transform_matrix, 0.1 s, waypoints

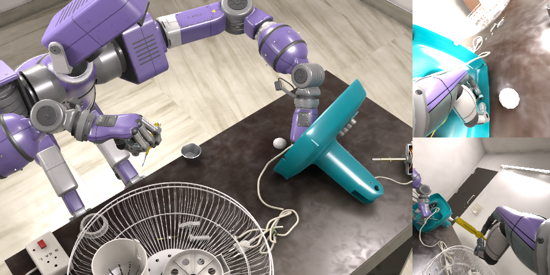R 518 -11 292, 48 39 -78, 52 60 61, 2, tips 19 34 106, 19 57 107, 6 45 63, -10 43 55. L 557 422 5, 8 7 -99, -64 77 0, 11, tips 18 -29 106, 18 -66 108, 6 -43 75, -10 -40 66. Camera 1203 -369 1143, -55 40 -73, 61 79 -3
right matrix: -0.707 0.516 0.483 0.518 0.702 0.596 0.390 -0.011 -0.087 0.615 -0.784 0.292; gripper: 0.002; thumb: 0.019 0.034 0.106; index: 0.019 0.057 0.107; middle: 0.006 0.045 0.063; ring: -0.010 0.043 0.055
left matrix: -0.763 -0.641 0.084 0.557 -0.637 0.768 0.069 0.422 -0.108 -0.001 -0.994 0.005; gripper: 0.011; thumb: 0.018 -0.029 0.106; index: 0.018 -0.066 0.108; middle: 0.006 -0.043 0.075; ring: -0.010 -0.040 0.066

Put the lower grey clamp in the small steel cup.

right matrix: -0.709 0.518 0.479 0.519 0.700 0.596 0.393 -0.011 -0.082 0.614 -0.785 0.293; gripper: 0.001; thumb: 0.019 0.041 0.104; index: 0.021 0.049 0.104; ring: -0.010 0.042 0.056
left matrix: -0.763 -0.641 0.082 0.557 -0.637 0.768 0.068 0.422 -0.107 0.000 -0.994 0.003; middle: 0.007 -0.043 0.074; ring: -0.010 -0.041 0.065
